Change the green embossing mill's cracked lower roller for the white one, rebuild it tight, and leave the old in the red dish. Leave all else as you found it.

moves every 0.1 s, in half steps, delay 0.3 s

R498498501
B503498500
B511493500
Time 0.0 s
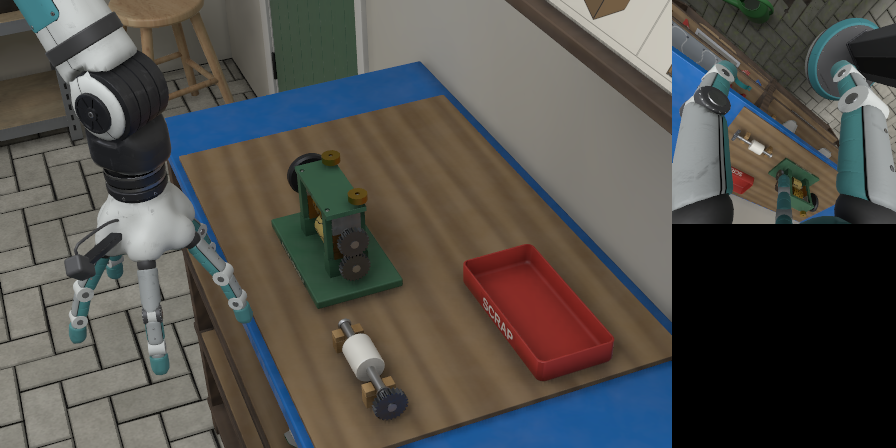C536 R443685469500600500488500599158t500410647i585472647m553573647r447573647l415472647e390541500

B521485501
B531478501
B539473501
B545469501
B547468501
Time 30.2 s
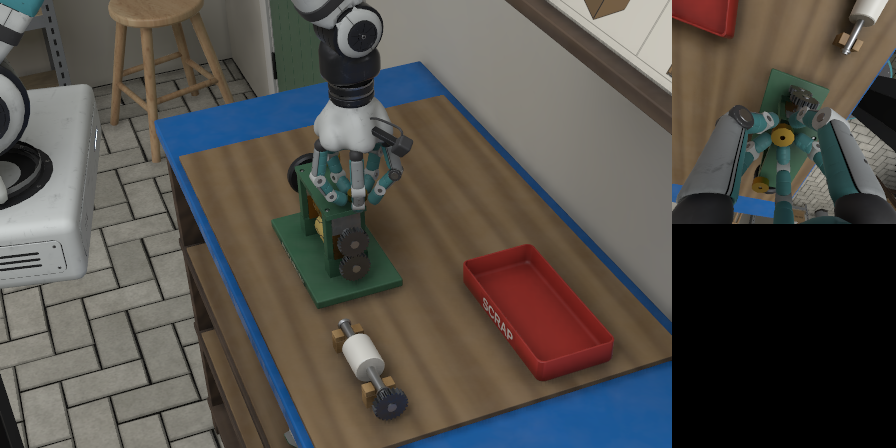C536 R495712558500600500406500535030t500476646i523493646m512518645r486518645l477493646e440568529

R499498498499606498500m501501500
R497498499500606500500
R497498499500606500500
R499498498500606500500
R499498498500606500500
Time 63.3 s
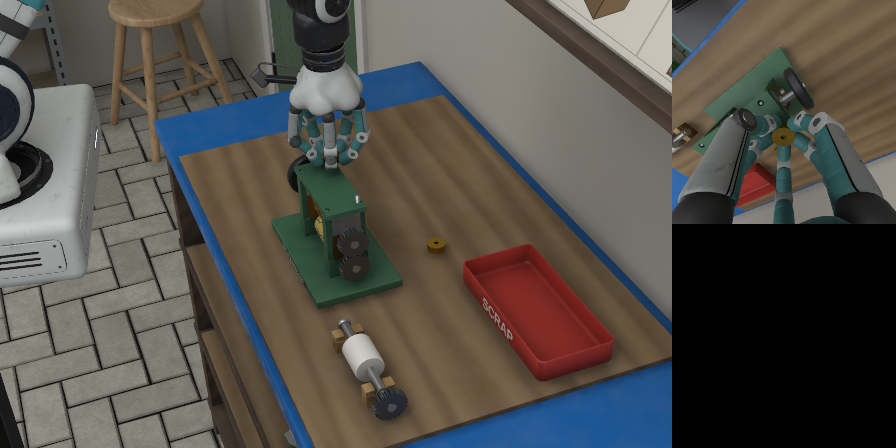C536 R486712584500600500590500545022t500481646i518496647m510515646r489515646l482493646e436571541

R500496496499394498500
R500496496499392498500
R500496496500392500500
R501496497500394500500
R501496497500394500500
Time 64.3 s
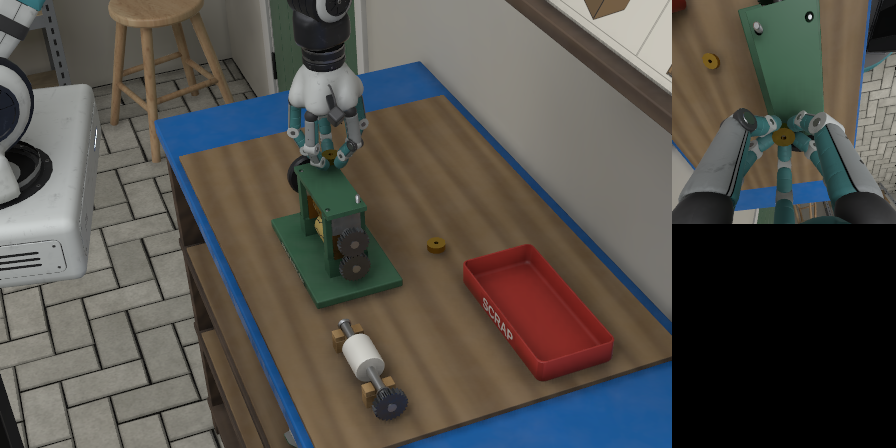C536 R485712584500600500423500563022t500481646i518496647m510515646r490516646l482494646e436571541

R499496498502392499500t500501500i499500500m500499500r501499500l501500500
R499496498502410499500t500499500i501500500m500501500r500501500l499500500
R499498498500452500500m500501500
R499498498500486500500t500499499i500500499m501500499r500500499l500500499
Ri500499499m501500499r500501499l499500499
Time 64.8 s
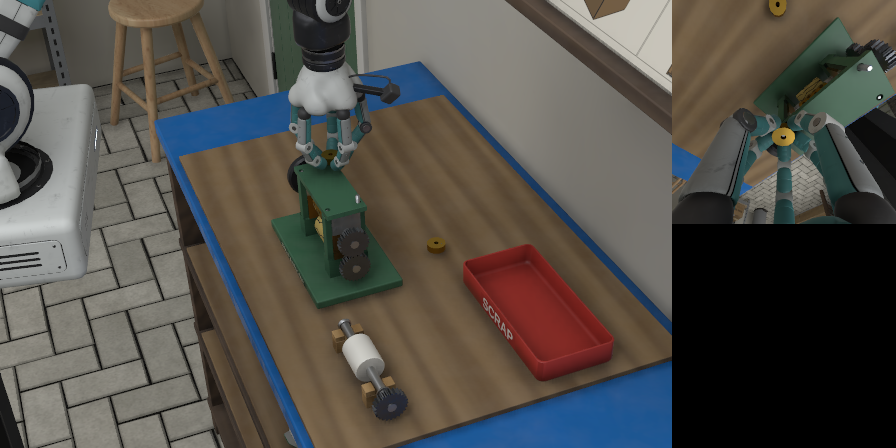C536 R485712584500600500404500471024t500480647i519496648m511516646r489516647l480493647e436571541

Rt500497499i503498499m503502499r498503499l497499499
Rt500497500
R499498498500516500500t500498500l498500500
R499498498500556500500t500499501i503499501m501502501r499501501l499500501
R499498498500592500500i502499500m501501501r499501501
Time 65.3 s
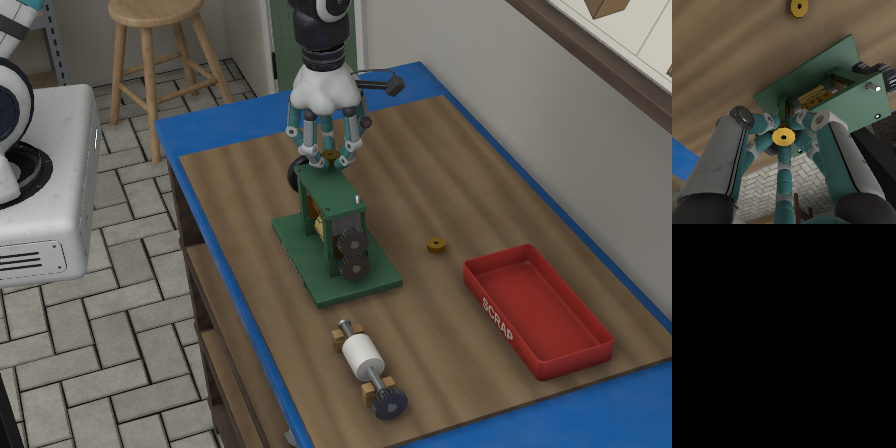C536 R486712584500600500409500459029t500477645i521495646m512518645r487519646l478492646e436571541

R498498496499604498500t500499501i501499500
R498498496499606498500i500499500
R497498499500606500500
R497498499500606500500
R499498498500606500500
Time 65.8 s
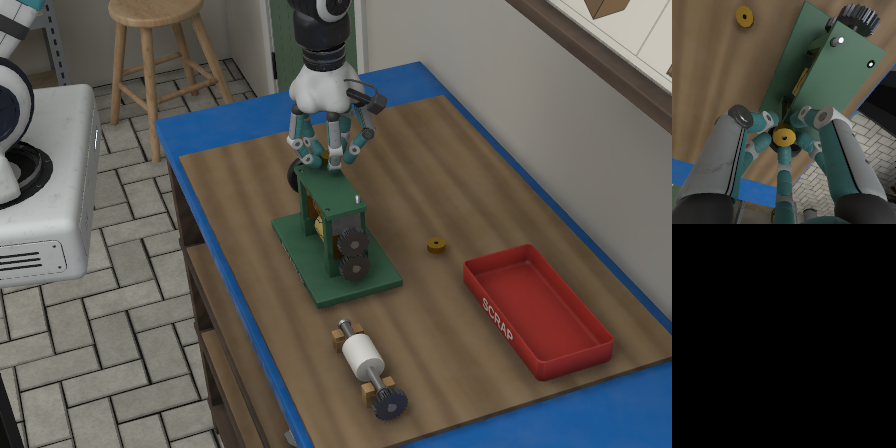C536 R486712584500600500403500524034t500475647i524493647m514520646r486520647l477492646e436571541

R498498496502606499500l499500500
R498498496500608500500
R499498498500608500500
R499498498500606500500
R497498499500606500500
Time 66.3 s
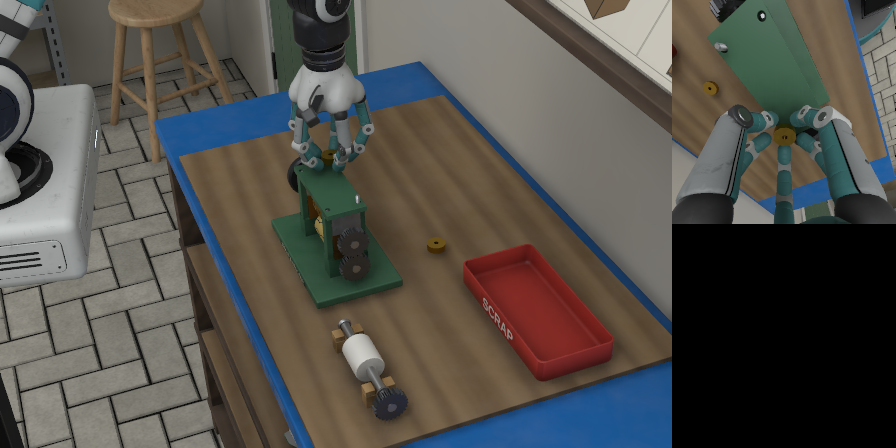C536 R486712584500600500468500595034t500475647i524493647m514520646r486520647l476492646e436571541

R496498497500606500500
R499498498500606500500
R499498498500606500500
R499498498500606500500
R498498496500606500500
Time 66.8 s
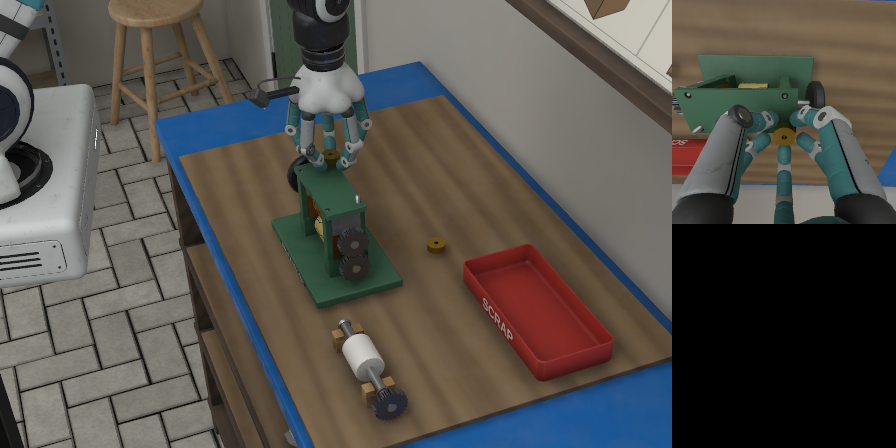C536 R485712584500600500562500578034t500475647i524493647m514520646r486520647l476492646e436571541

R498498496502606499500
R496498497502606499500
R497496499500606500500
R499496498500606500500
R499498498500606500500
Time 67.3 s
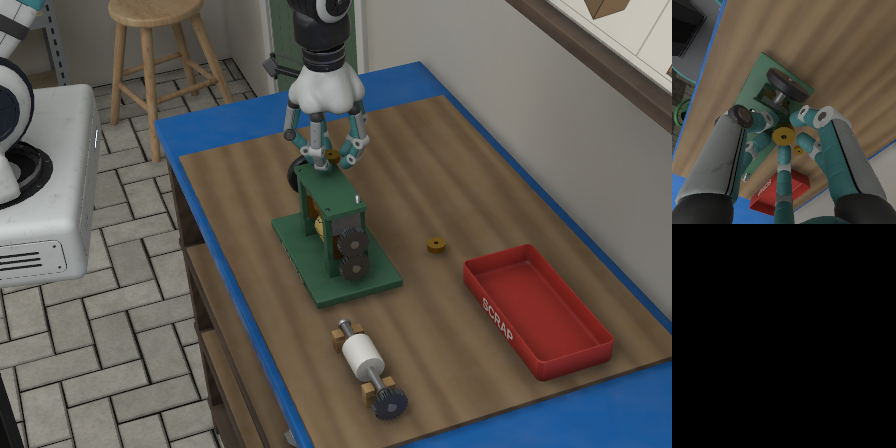C536 R486712584500600500600500490034t500475647i524493647m514520646r486520647l476492646e436571541

R498498496500606500500
R498498496500606500500
R499498498500606500500t500502500i498500500m499499500r501498500l502500500
R499498498500606500500t500505500i495501500m498496500r502496500l505501500
R499498498500600500500t500505500r503496500
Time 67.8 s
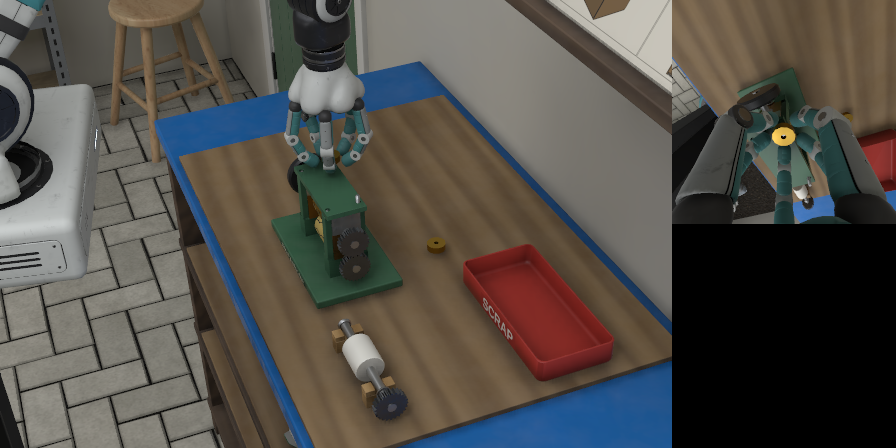C536 R486712584500600500546500411034t500475647i524493647m514520646r486520647l476492646e436571541

R496498497500562500500t500505500i495502500m498496500r503496500l505502500
R496498497500522500500t500501500i495502500m497496500r503495500l505502500
Ri497501500r500499500l505502500
R499498498t500505498i494502497m497497498r503495497l505502498
R499498498499492498500t500511494i487504492m493491493r507489492l512504492
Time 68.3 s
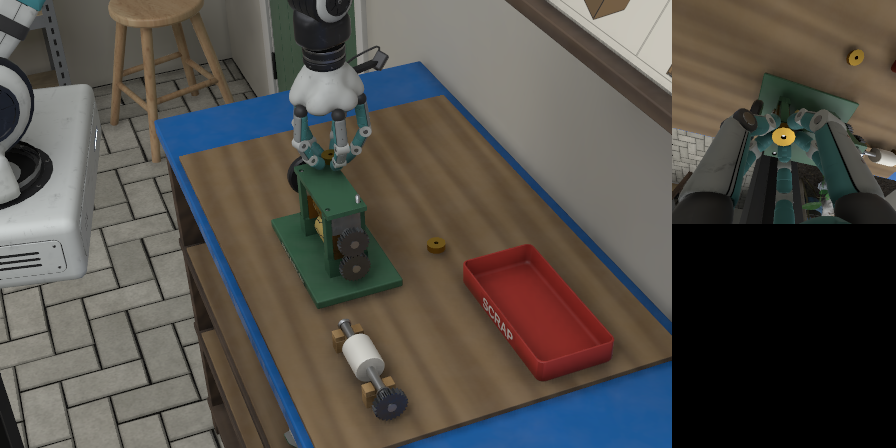C536 R485712584500600500471500404026t500479647i520494647m513516647r488517647l480493647e436571541

R499498498499456498500t500516492i481506488m489485489r512483488l519506488
R499498498500416500500t500515492i481506488m489485489r512483488l519506488
R499496498500398500500
R498496496502394499500i481504489l518507489
R498496496500394500500l518508489
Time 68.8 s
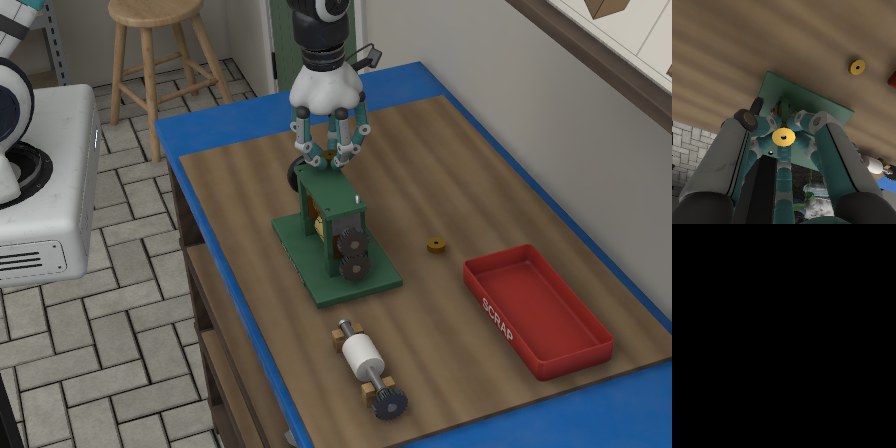C536 R486712584500600500493500400022t500481646i518495646m511515646r489516646l482493646e436571541

R498496496500394500500i481503489
R498496496500392500500
R498496496500392500500
R498496496500394500500
R498496496500394500500
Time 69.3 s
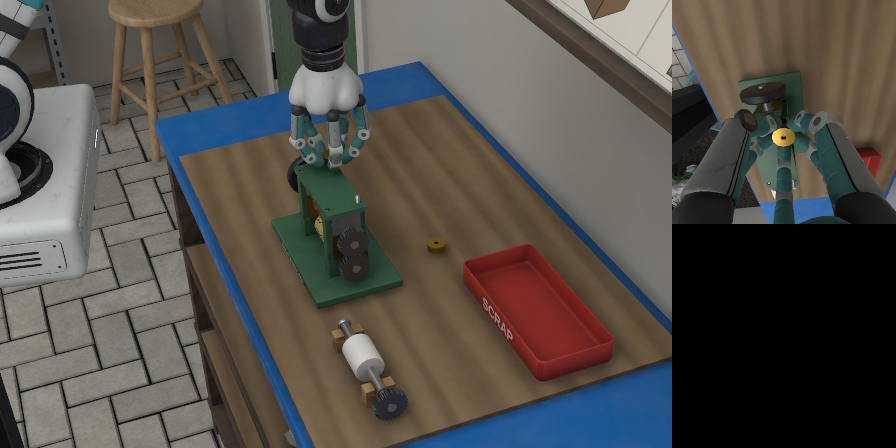C536 R486712584500600500579500439022t500481646i518495646m511515646r489516646l482493646e436571541

R498496496500394500500
R498496496500394500500i480503489m491484490l518508489
R498496496500394500500
R498496496500394500500
R499496498500394500500
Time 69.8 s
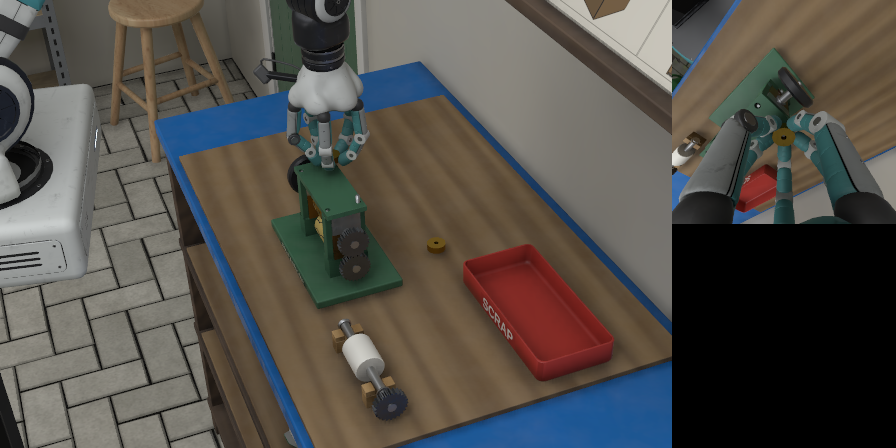C536 R485712584500600500594500534022t500481646i518495646m511515646r489516646l482494646e436571541

R499496498500392500500
R499496498500392500500
R499496498500394500500
R499496498500394500500
R499496498502394499500
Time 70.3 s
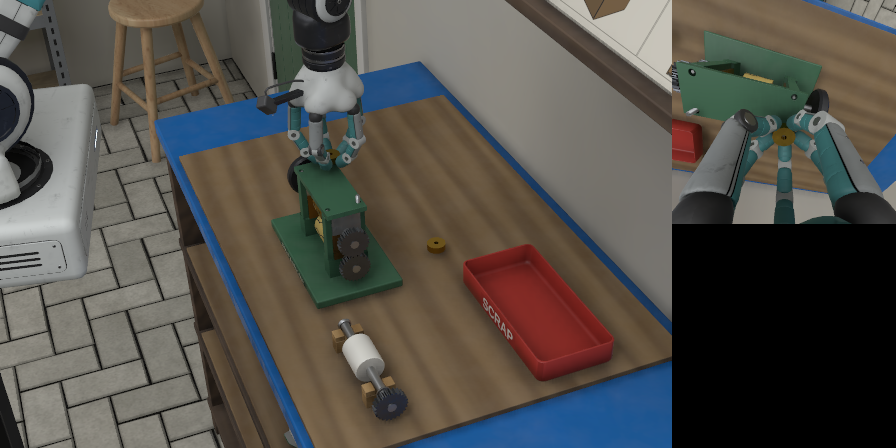C536 R485712584500600500523500597022t500481646i518495647m511515646r490516646l482494646e436571541

R499496498502394499500
R499496498499394498500
R499496498499392498500
R499496498500392500500
R499496498501394502500t500512494i483502490m491487491r509486491l515507490
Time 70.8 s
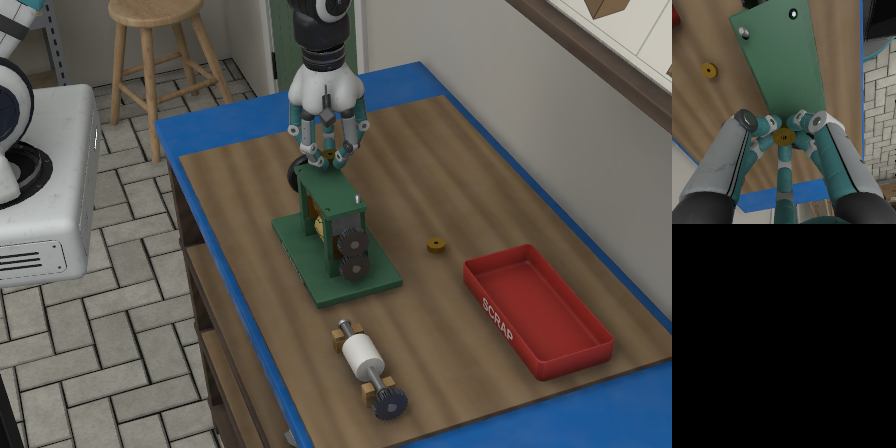C536 R485712584500600500431500572022t500481646i518495647m512515646r490516646l482494646e436571541

R499496498502394499500t500505498i492501497m496494497r504494497l507503497
R499496498502396499500t500499500i501500500m501500500r500500501l500500501
R498496496500426500500r500501500l499500500
R499498498500468500500m500500499r500500499
Rt500499500i500499500m500500499r500500499l499500499
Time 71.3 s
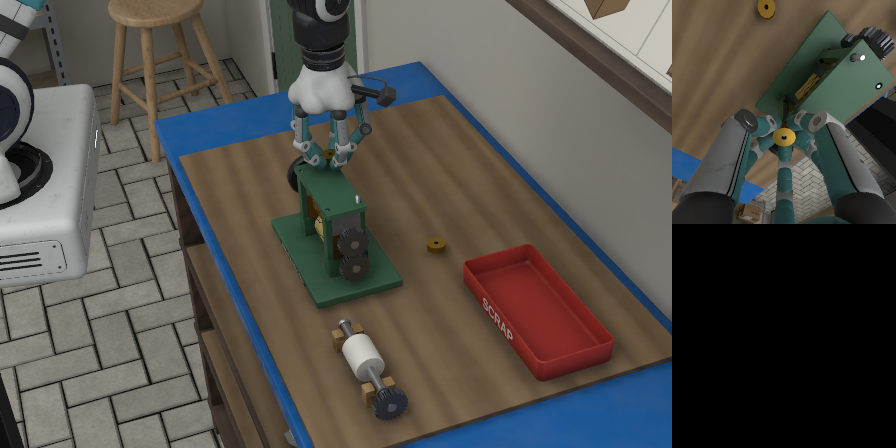C536 R486712584500600500402500481023t500481647i518494647m512515646r489517647l482494647e436571541

Rt500498499i502499499m501501499r499501499l498500499
R498498496500500500500t500496499i504498499m503503499r498503499l496499499
Rt500497500m503503500r497503499l497499500
R498498496500502500500m501502500r498502500
R497498499500532500500t500499501m500501501
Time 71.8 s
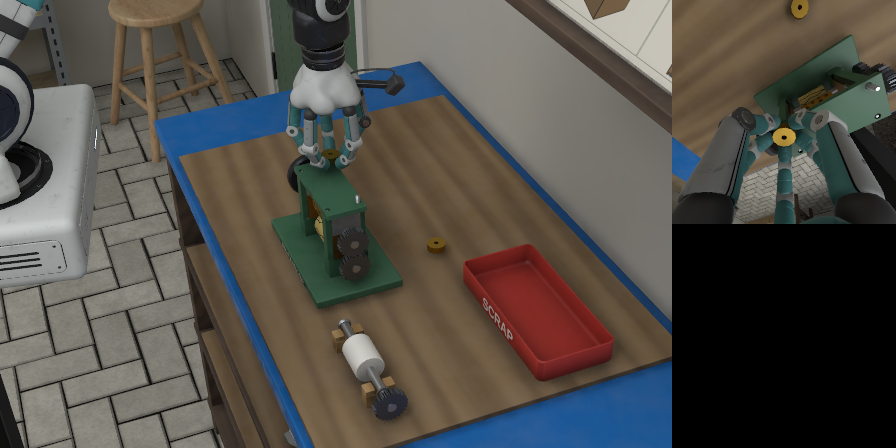C536 R486712584500600500409500458028t500478646i521494647m513517646r488519647l479493646e436571541

R497498499500574500500
R498498496500598500500m500501501
R498498496500606500500l499500500
R499498498500606500500r499499500
R499498498500606500500
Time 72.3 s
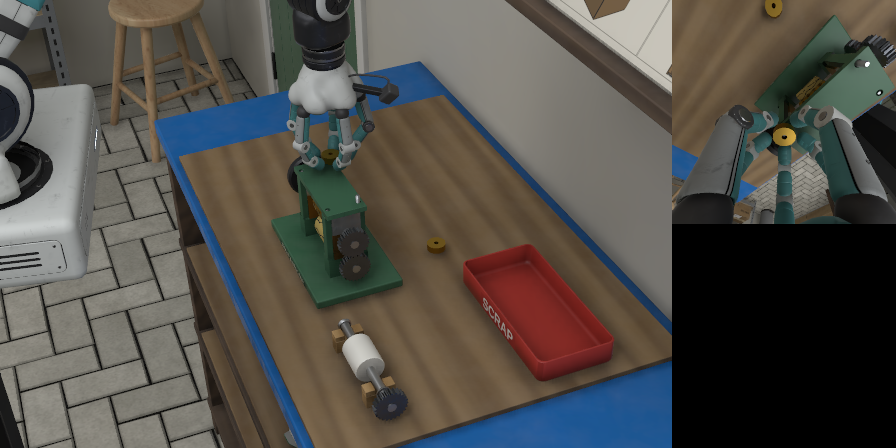C536 R486712584500600500400500493034t500475647i524493646m515520646r486521646l477493646e436571541

R499498498500606500500
R498498496500606500500
R496498497500606500500
R497498499500606500500
R499498498500606500500
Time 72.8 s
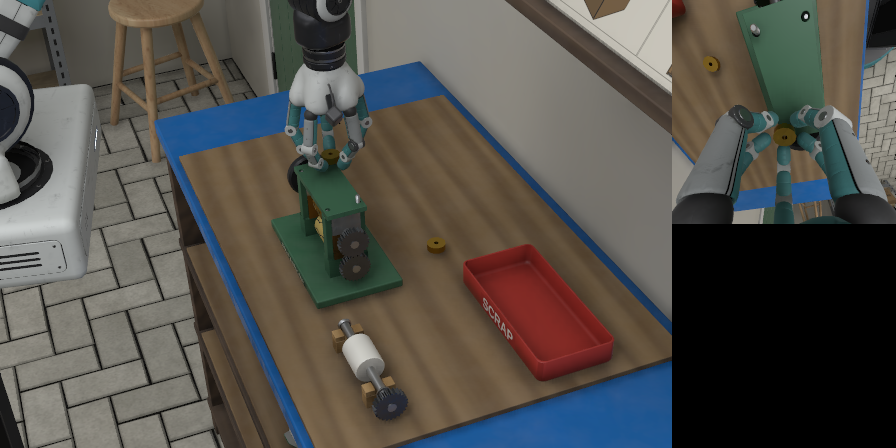C536 R486712584500600500440500580035t500475647i524493646m515520647r485520646l476492646e436571541

R499498498500608500500
R498498496500608500500
R499496498500606500500
R499496498500606500500
R499498498500606500500
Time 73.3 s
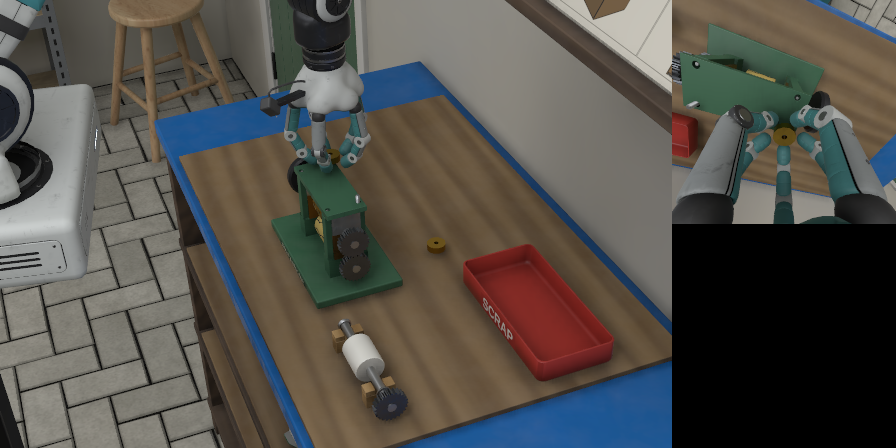C536 R486712584500600500535500594035t500475647i524493646m515520647r485520646l476492646e436571541

R496498497500606500500
R496498497500606500500
R499498498500606500500
R499498498500606500500
R499498498500606500500
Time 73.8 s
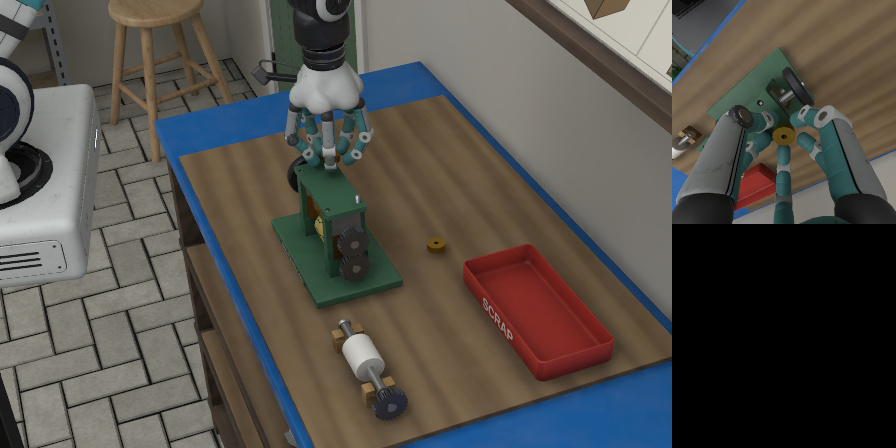C536 R485712584500600500598500522035t500475647i524493646m515520647r485520646l476492646e436571541

R498498496500606500500
R498498496500606500500
R499498498499606498500
R499498498499606498500
R497498499502606499500t500504500i498500501m498497500r502498501l503501501
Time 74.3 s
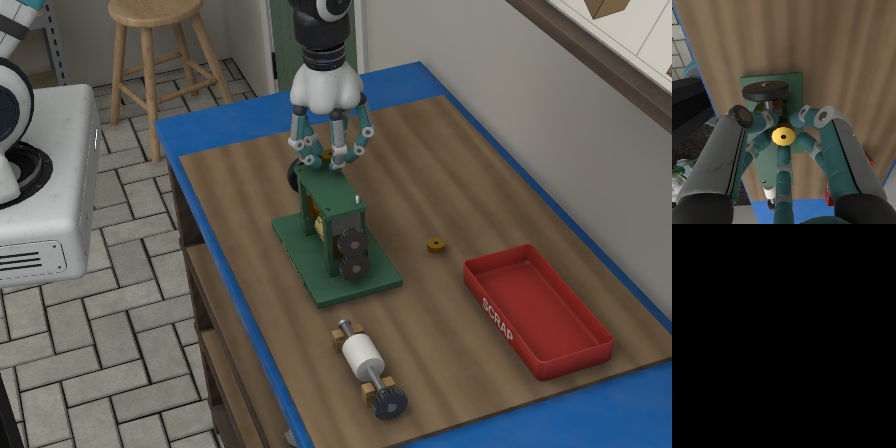C536 R486712584499600500572500430035t500475647i524493646m515520647r485520646l476492646e436571541

R496498497502606499500t500506500i496501501m497496500r503497501l504501501
R498498496500586500500t500506500i496501500m497496500r503496500l505501500
R499498498500546500500t500506500i494502500m497496500r504495500l506502500
Rt500501499i494502499m497496499r504495499l506502499
Rm499499500r501499500l501500500
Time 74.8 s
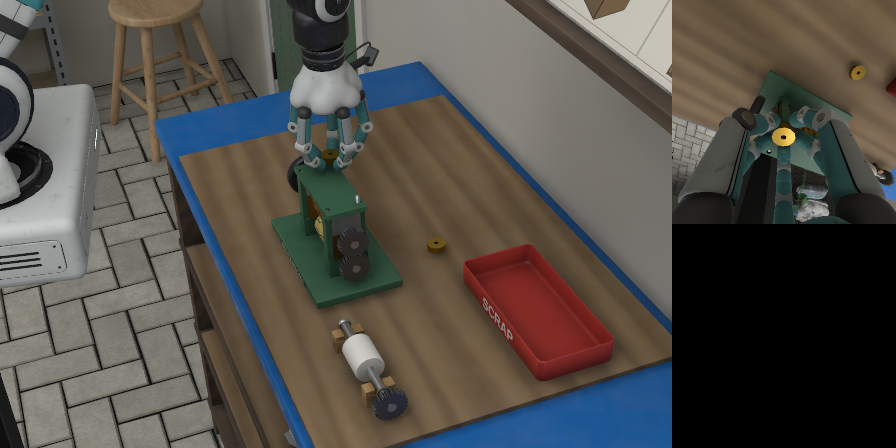C536 R486712584500600500482500402028t500479647i522493647m513518647r487518647l478493647e436571541

R498498496t500506497i496501498m497496498r503495497l505501497
R498498496500478500500t500512495i489503494m493490494r507490493l513504493
R498498496500438500500t500517493i483506490m488485490r512484489l520506489
R498498496500406500500t500517491i481506488m487483488r514483488l522507487
R498496496500394500500t500517491
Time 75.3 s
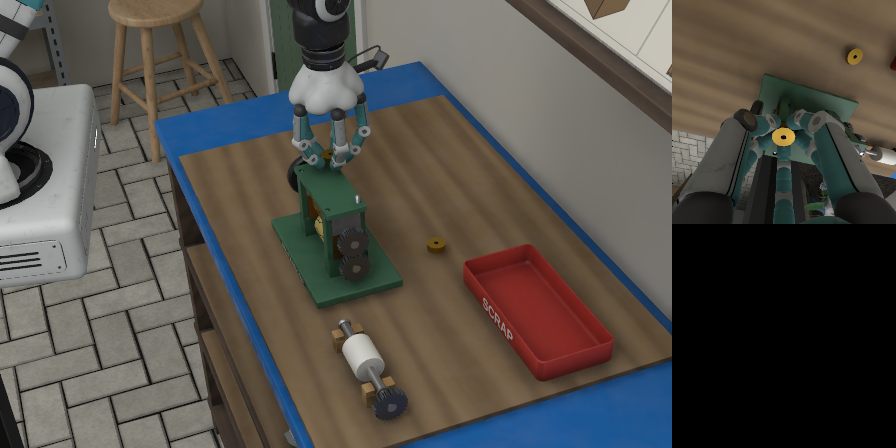C536 R486712584500600500472500404024t500480647i518494647m512516647r488516647l481494647e436571541

R498496496500392500500m488484488l520507488
R498496496500394500500
R498496496500394500500
R498496496500392500500
R498496496500392500500
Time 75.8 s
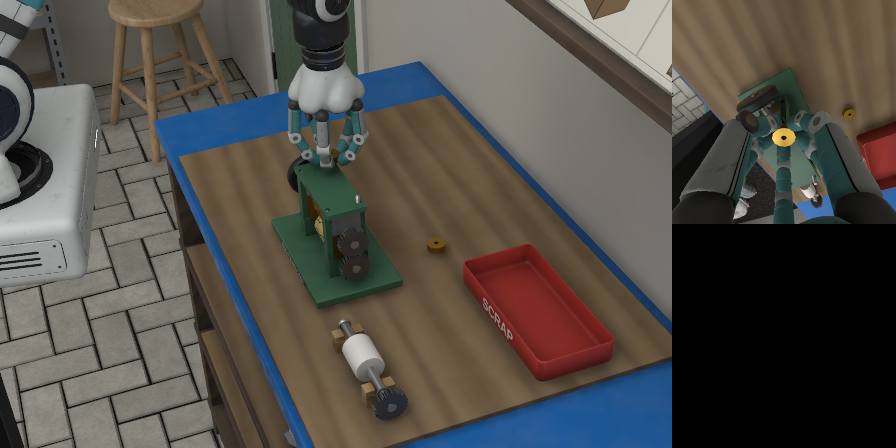C536 R486712584500600500556500417022t500481647i517495646m511515647r488515647l482494647e436571541

R500496496500392500500
R500496496500392500500
R501496497500392500500
R501496497502392499500
R501496497502392499500
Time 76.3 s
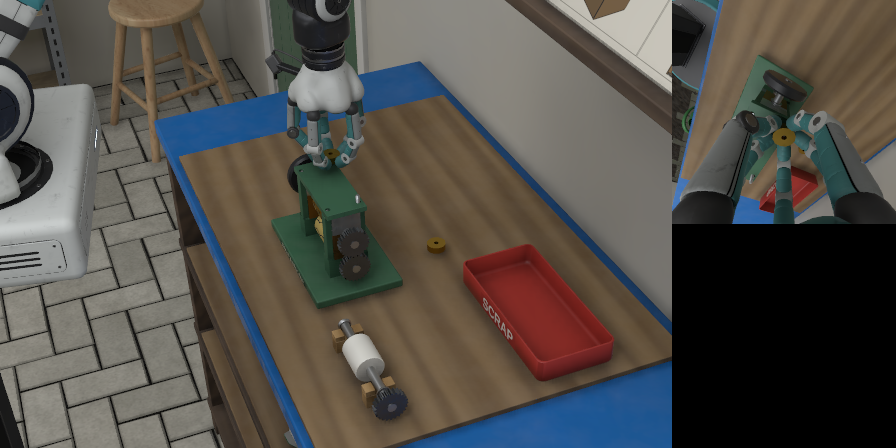C536 R485712584500600500600500502022t500481647i518495646m512515647r489516647l482495647e436571541

R501496497500394500500
R499496498499394498500
R499496498502392499500i481504488m486484488l520506488
R499496498502392499500
R499496498500394500500
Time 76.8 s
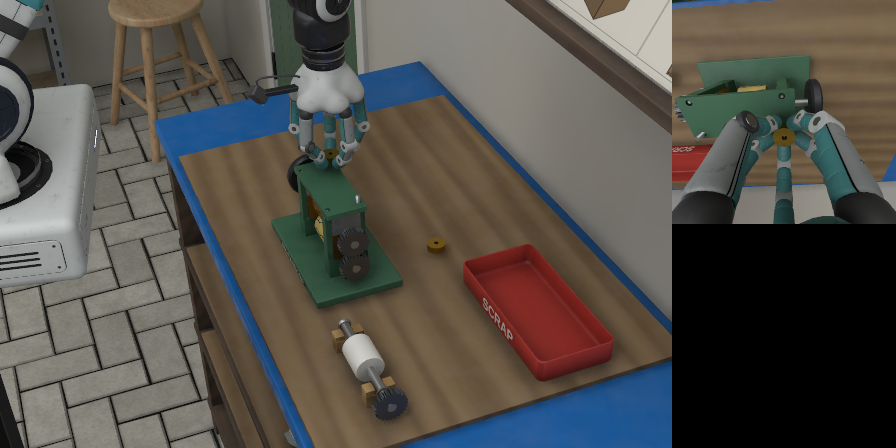C536 R485712584499600500553500585022t500482647i518495646m512515647r489516647l482495647e436571541

R499496498500394500500
R499496498500394500500
R499496498502394499500
R499496498502392499500
R499496498500392500500
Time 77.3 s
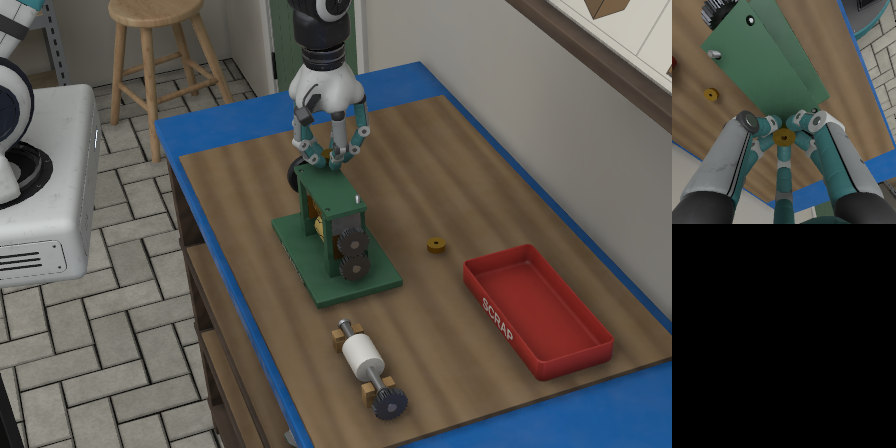C536 R485712584500600500457500590022t500482647i517494646m512515647r489516647l482495647e436571541

R499496498499394498500i481505489m486485488l521505488
R499496498500394500500t500511495i488503494m490490493r509488493l514503493
R497496499500394500500t500502499i497501499m498497499r502497499l503501499
R499496498500404500500t500499500i500499500m501500500r500501500l499500500
R498498496500442500500i500499500
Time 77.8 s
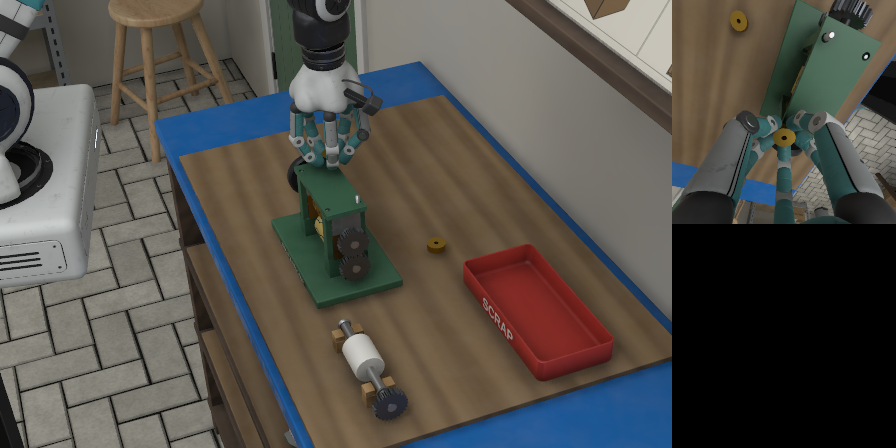C536 R486712584500600500401500513022t500482647i517494646m512515647r489516647l482495647e436571541

R498498496500480500500t500500499i500499499m501500499r500501499l499500499
Rt500499499i501499499m501500499
Rt500497499i503499499m502503499r499503499l497500499
Rt500494499i506498500m503505500r497504499l495499499
Rt500495500m502504501l496498500
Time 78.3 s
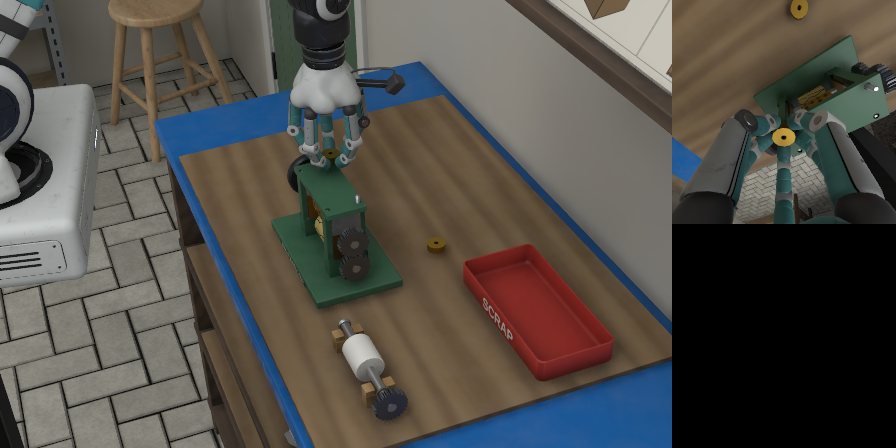C536 R486712584500600500409500458027t500479647i519494647m513516647r487518647l480494647e436571541

R497498499502510499500t500498500i502499500m501502500r499501500l498499500
R497498499502548499500l500499500
R499498498500586500500m499500500
R499498498500604500500
R499498498500606500500
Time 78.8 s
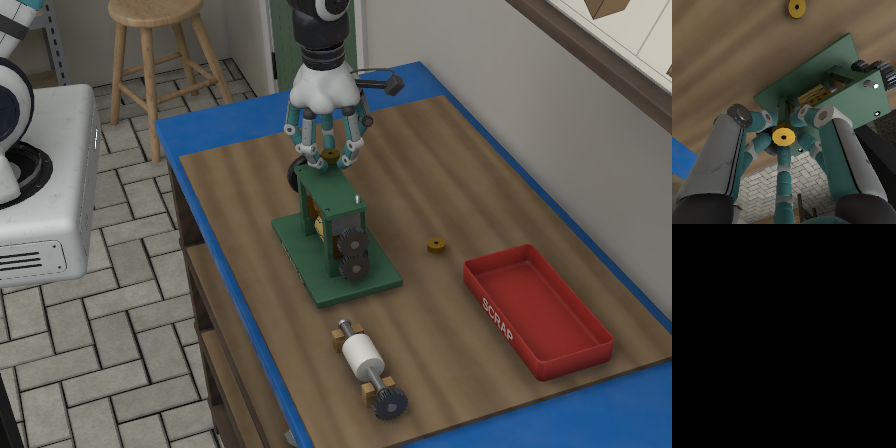C536 R486712584500600500406500465036t500474647i524492646m515520647r485521646l476493646e436571540

R496498497500606500500
R498498496500606500500i500500501
R499498498500606500500
R499498498500606500500
R497498499500606500500
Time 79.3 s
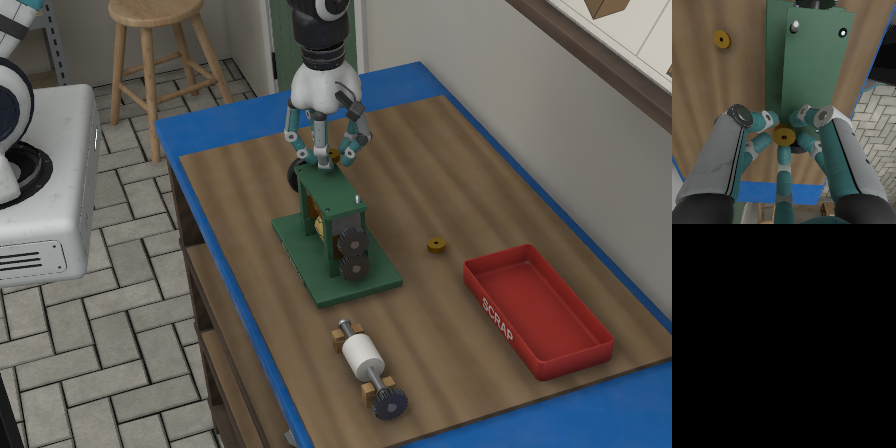C536 R485712584500600500418500557035t500475647i524492646m515521647r485521647l476492646e436571541

R496498497500606500500
R498498496500606500500
R499498498500608500500
R499498498500608500500
R499498498502606499500
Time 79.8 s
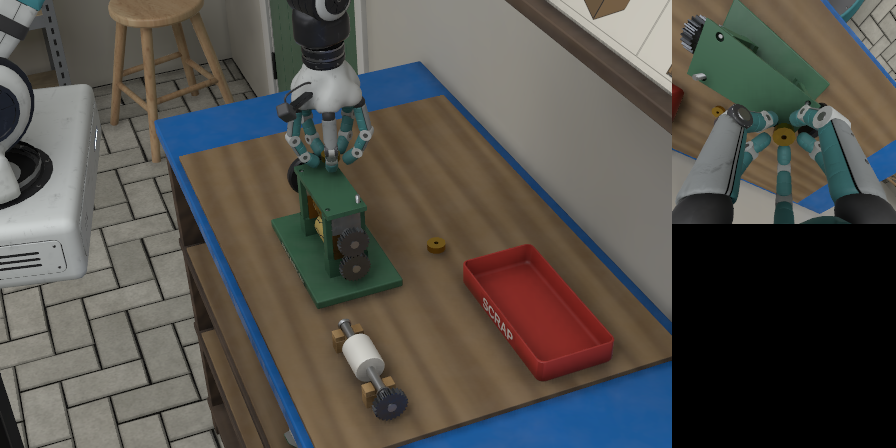C536 R485712584500600500503500600035t500475647i524492647m515520647r485521647l476492646e436571541

R499498498502606499500
R498496496500606500500
R498498496500606500500
R499498498500606500500
R497498499500606500500
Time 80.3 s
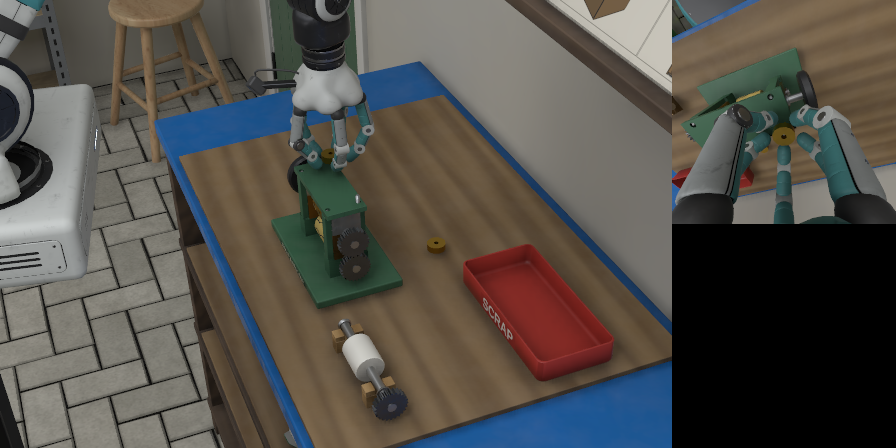C536 R486712584500600500586500551035t500475647i524492647m515520647r485521647l476492646e436571540

R497498499500606500500
R498498496500606500500
R498498496500606500500
R499498498502606499500
R499498498502606499500
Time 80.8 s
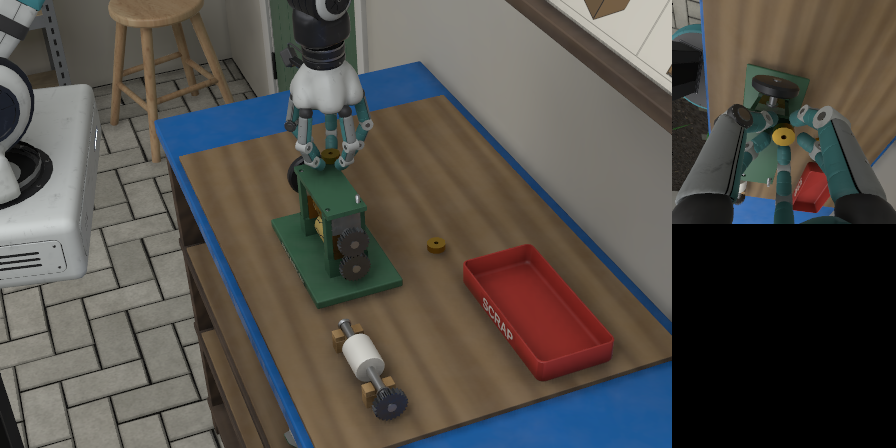C536 R486712584500600500590500456035t500475647i524492647m515520647r485521647l476492646e436571541

R498496496500606500500t500501500i498501500m499498500r501499500l501500500
R498496496500606500500t500505500i495502500m497496500r503496500l504501500
R499498498500604500500i494502500m497495500
R497498499500570500500t500505500i494502500m497495500r503496500l504502500
R497498499500528500500t500505500i494502499m497495500r503496500l505502500
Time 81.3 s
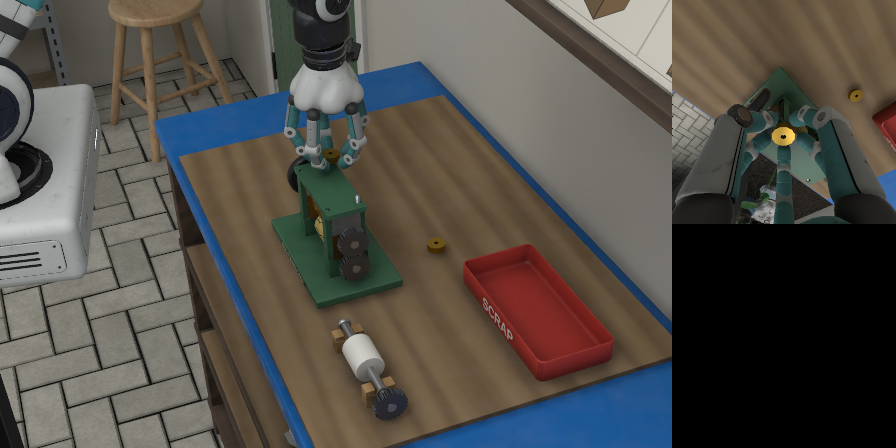C536 R486712584500600500512500401034t500475647i523492647m514520647r485520647l476492646e436571540

Rt500501500i498501499m499499499r503496500
Rt500504498i493503496m495494496r503495497l505501497
R498500496500496500500t500509495i486505492m491488492r507489493l512503493
R499498498500464500500t500511494i484506491m490487491r508488491l513504492
R499498498500422500500
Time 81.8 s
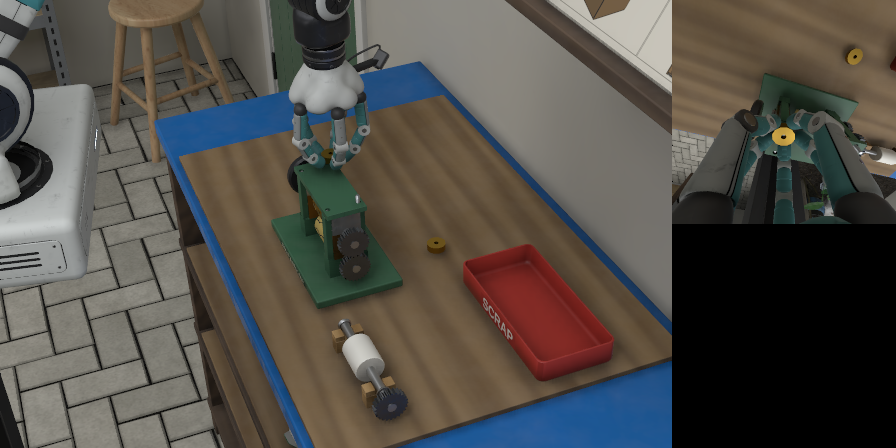C536 R486711584500600500471500404025t500480647i519494648m512516648r488517648l480494647e436571540

R497498499500400500500i485505492m491488492
R496496497500394500500i484505491m491487491r510489492l514505492
R498496496500394500500t500512494i482505490m489485490r512487491l516505491
R498496496502394499500t500513492i480506488m488483488r513485489l518506489
R498496496502394499500
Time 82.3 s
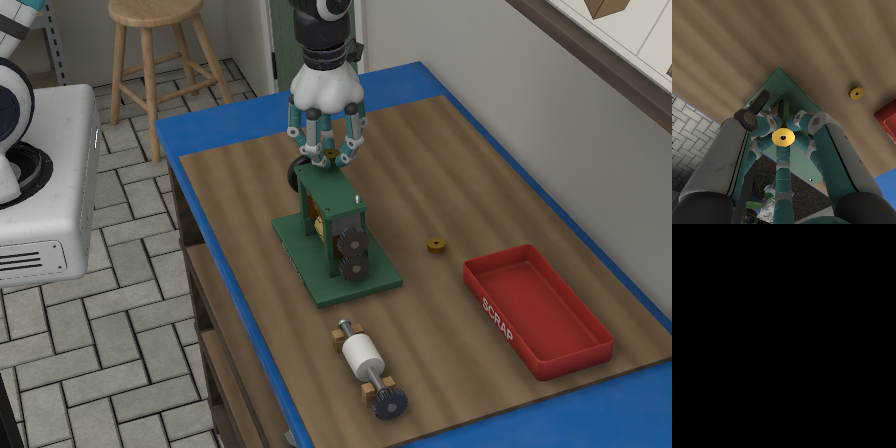C536 R486712584500600500528500404022t500481646i517495647m511515646r488515646l481494646e436571541

R498496496500394500500m488484489
R498496496500394500500t500513493r513486489
R498496496500394500500
R498496496500392500500
R498496496500392500500
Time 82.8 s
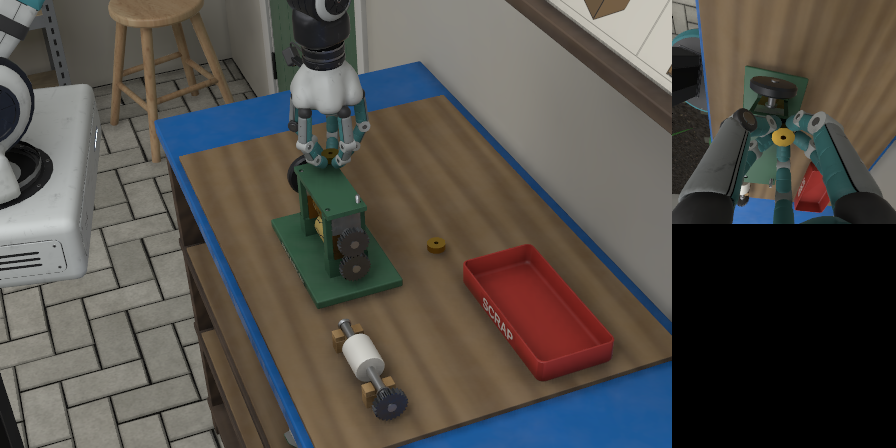C536 R486712584500600500596500471022t500481646i517494647m511515646r488515646l481494646e436571540

R500496496500394500500
R500496496500394500500
R500496496499394498500
R500496496499394498500
R501496497500394500500
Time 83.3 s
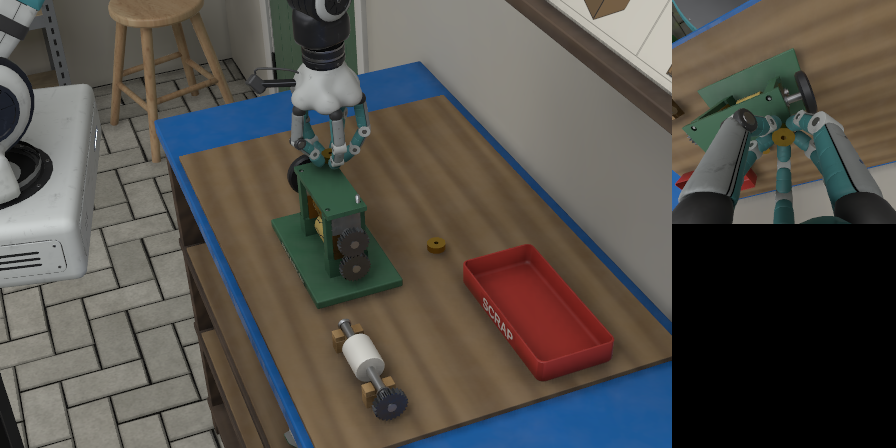C536 R485712584500600500576500565022t500481646i517494647m511515646r489515646l481494646e436571540

R501496497500394500500
R501496497500392500500
R501496497499392498500
R501496497499394498500
R499496498502394499500
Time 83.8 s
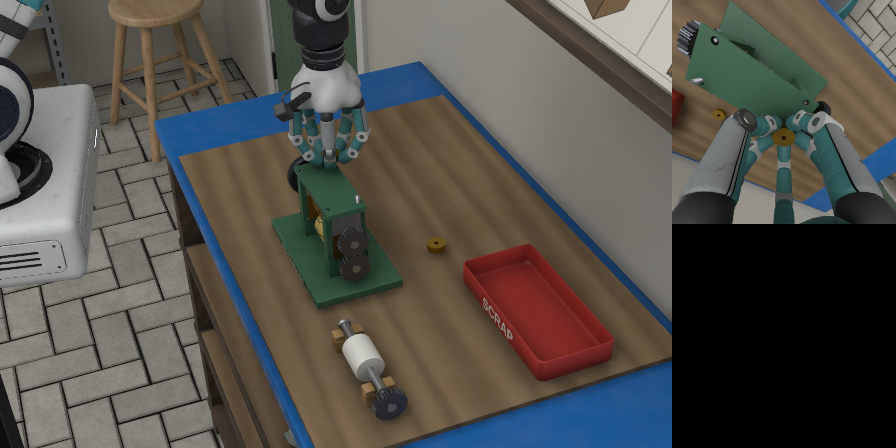C536 R485712584500600500488500599022t500481646i517495647m511515647r489516646l481494646e436571540

R499496498502394499500i480506488m487484488l518504490
R499494498500394500500
R499494498500394500500
R499494498500394500500
R499494498500394500500
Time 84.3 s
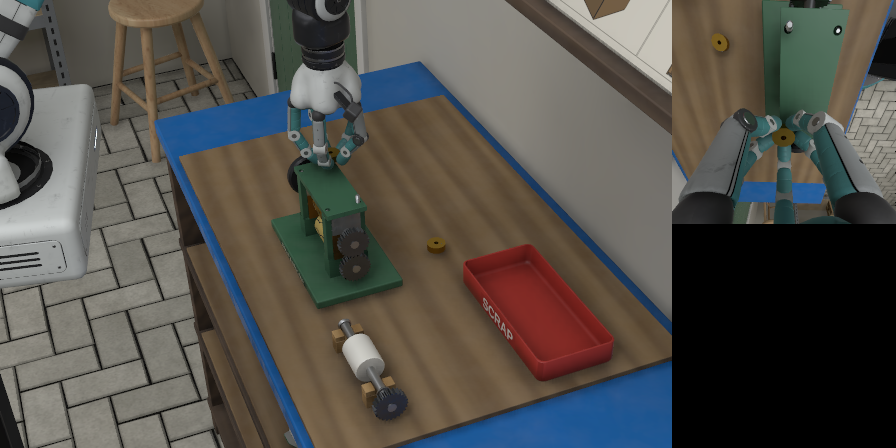C536 R485711584500600500410500543022t500481646i517494647m512515647r489516646l481495646e436571540

R499494498500416500500
R497496499502460499500
R496496497502490499500
Rt500511495i483506491m488487491r511487491l516502492
R499498498t500509496i486505492m490489492r509490493l513501494
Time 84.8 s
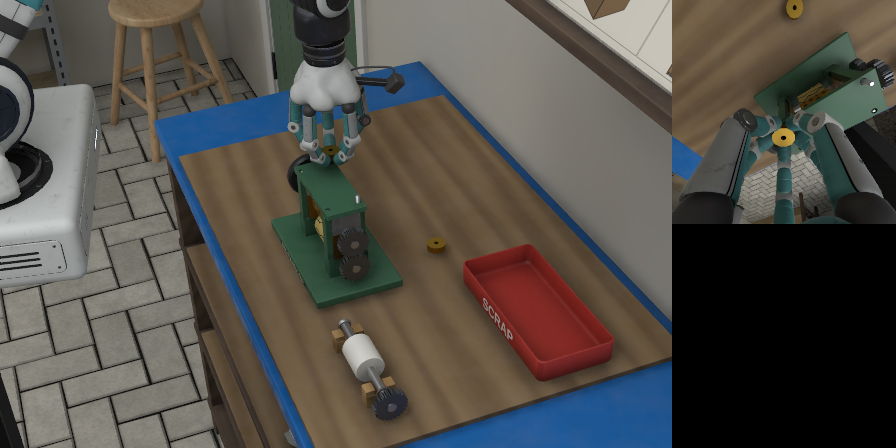C536 R486710584500600500409500459022t500481646i517494647m511515646r489516646l481494646e435571540

R499492498l513502494
R499480498
R502470499l513503493
R509470500
R520480504500502500500
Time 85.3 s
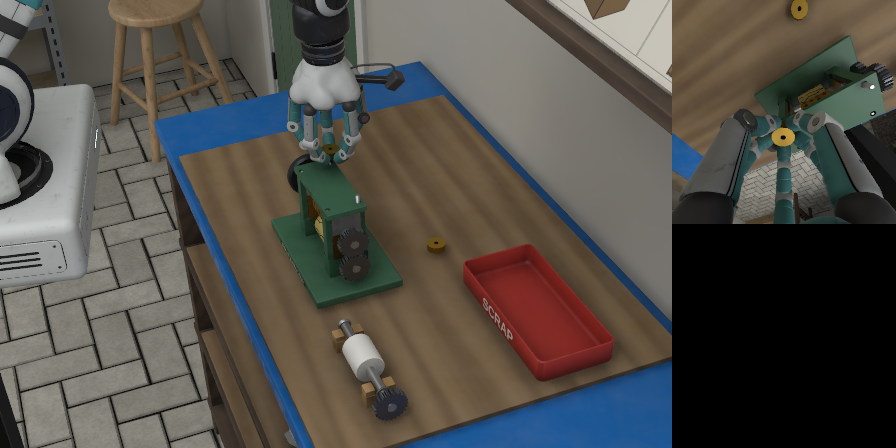C536 R486709584500600500409500458022t500481646i517494647m511515646r489515646l481493646e435570540

R526496507
R534514510500502500500
R544528511500502500500
R550544515500504500500
R556558517
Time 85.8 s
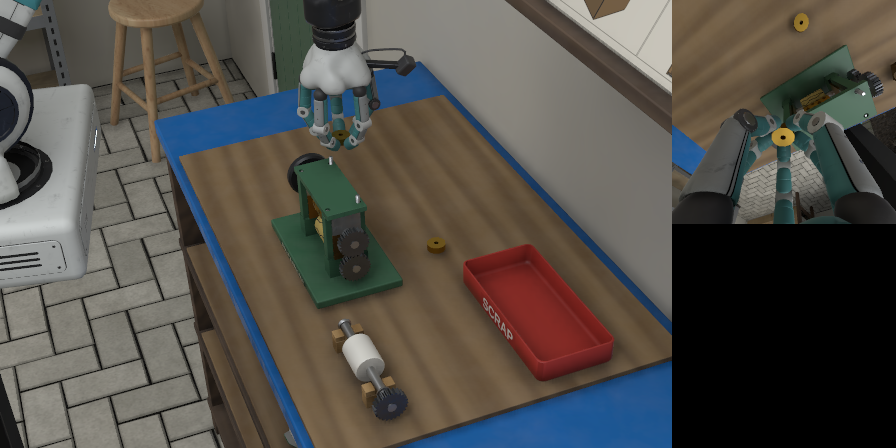C536 R491705586500600500409500459022t500481646i517494647m511515646r489515646l481493646e435570539

R557568516501504497500i485505491m491488492r511490492l514504492
R554572513t500512494i483505490m490486491r512488491l516504491
R545570513500502500500t500513493i481506489m489485490r513487490l518505490
R537566511500502500500t500514492i480506488m488484489r513486489l519505489
R528558506
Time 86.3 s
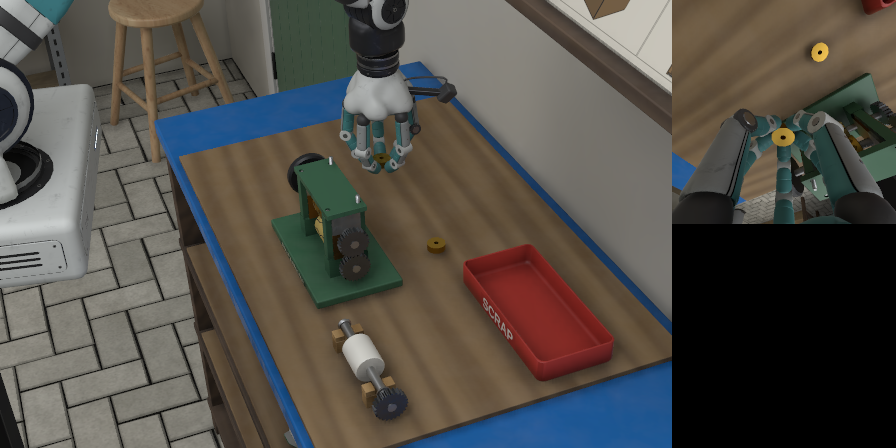C536 R506721590500600500407500462022t500481646i517494647m511515646r489516646l481494646e447583545

R518548504501502497500t500513493l519504489
R510536502
R504526500t500509495i486505492m490490493r509490493l513502493
R501514497502500499500
hold
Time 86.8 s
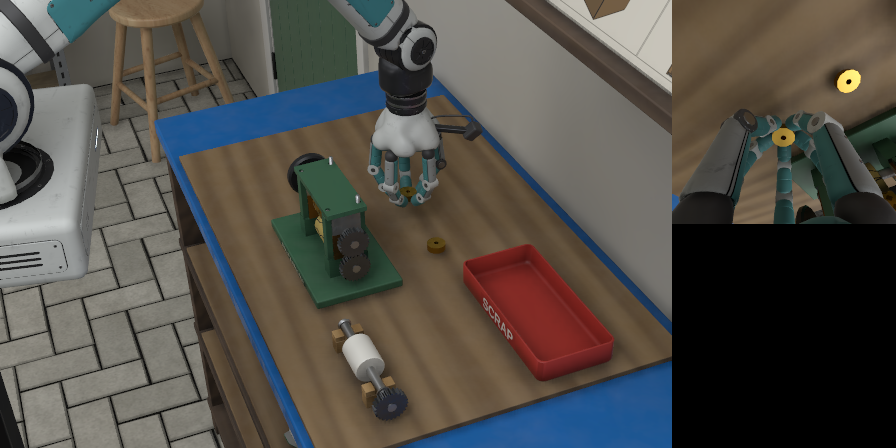C536 R514737593500600499407500464022t500481646i517494647m512514646r489516646l481494646e456600550

Rm491489493
R497498499
hold
R497502499
R496508497
